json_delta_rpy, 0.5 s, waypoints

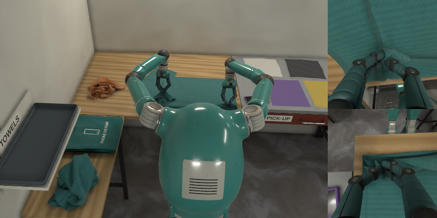R 517 -203 846, -53 0 -85, 0 100 0, 0, tips 0 -7 145, 12 7 147, -12 9 146. L 607 210 862, -15 1 -99, -23 -97 3, 0, tips 0 12 145, 12 -1 146, -12 -2 146. Base. Camera -1081 133 2074, 77 3 -63, 4 -100 0

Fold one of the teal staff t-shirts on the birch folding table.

{"right": {"position": {"x": 10.9, "y": -0.3, "z": -11.2}, "rotation": {"roll": -0.1, "pitch": 2.5, "yaw": -0.1}, "thumb": {"thumb_x": 0.0, "thumb_y": 24.0, "thumb_z": -15.2}, "index": {"index_x": 0.0, "index_y": -21.3, "index_z": -11.3}, "middle": {"middle_x": 0.0, "middle_y": -19.7, "middle_z": -10.0}}, "left": {"position": {"x": 22.3, "y": 0.7, "z": -20.7}, "rotation": {"roll": -0.1, "pitch": 1.1, "yaw": -1.5}, "thumb": {"thumb_x": 0.0, "thumb_y": -25.0, "thumb_z": -14.2}, "index": {"index_x": 0.0, "index_y": 18.8, "index_z": -10.1}, "middle": {"middle_x": 0.0, "middle_y": 18.3, "middle_z": -10.3}}, "base": {"forward": -0.2, "left": 0.1, "turn_left": 0.0}}
